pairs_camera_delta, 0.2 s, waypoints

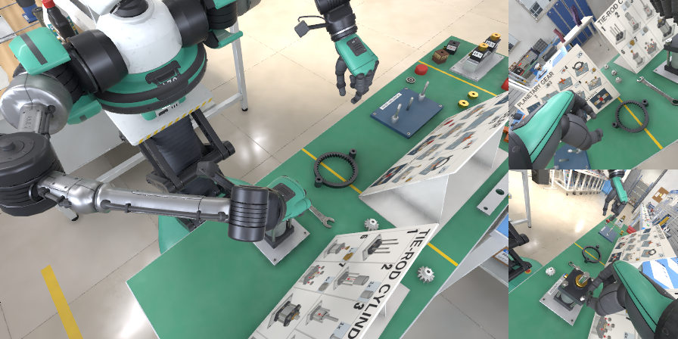R 42 83 629, -4 51 86, 66 -63 41, 2, tips 15 34 124, 16 57 125, 7 45 63, -10 42 56, -22 42 51. L 232 -183 768, 8 60 79, -58 -62 53, 11, tips 15 -28 124, 15 -65 125, 6 -43 74, -10 -40 66, -22 -39 59. Base. Camera 733, -8 -60 -80

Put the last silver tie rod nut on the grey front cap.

R: position x=-3 y=+7 z=+8 grip=-2 thumb thumb_x=+2 thumb_y=+15 thumb_z=-5 index index_x=+2 index_y=-13 index_z=-5 middle middle_x=+0 middle_y=-1 middle_z=+0 ring ring_x=+0 ring_y=+0 ring_z=+0 little little_x=+1 little_y=+0 little_z=+0 | L: position x=+0 y=+0 z=+0 thumb thumb_x=+0 thumb_y=+0 thumb_z=+0 index index_x=+0 index_y=+0 index_z=+0 middle middle_x=+0 middle_y=+0 middle_z=-1 ring ring_x=+0 ring_y=+0 ring_z=+0 little little_x=+0 little_y=+0 little_z=+0 | base forward=+0 left=+0 turn_left=+0.0
